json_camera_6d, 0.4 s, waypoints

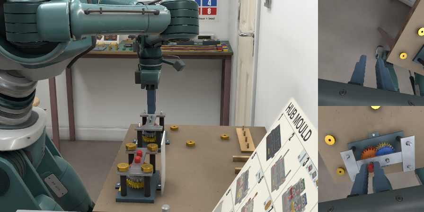R -22 8 1340, 1 96 29, -8 29 -95, 13. L -40 -108 1553, 1 96 28, 9 28 -96, 20. Base. Camera 485, -1 -96 -28
{"right": {"position": [-0.022, 0.008, 1.340], "rotation": [0.997, 0.015, -0.077, -0.078, 0.287, -0.955], "gripper": 0.013}, "left": {"position": [-0.040, -0.108, 1.553], "rotation": [0.996, -0.037, 0.084, 0.091, 0.279, -0.956], "gripper": 0.020}, "base": [0.000, 0.000, 0.000]}

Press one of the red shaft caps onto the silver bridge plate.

{"right": {"position": [-0.021, 0.012, 1.340], "rotation": [0.997, 0.016, -0.079, -0.080, 0.287, -0.954], "gripper": 0.000}, "left": {"position": [-0.040, -0.108, 1.552], "rotation": [0.996, -0.037, 0.084, 0.091, 0.279, -0.956], "gripper": 0.020}, "base": [0.000, 0.000, 0.000]}
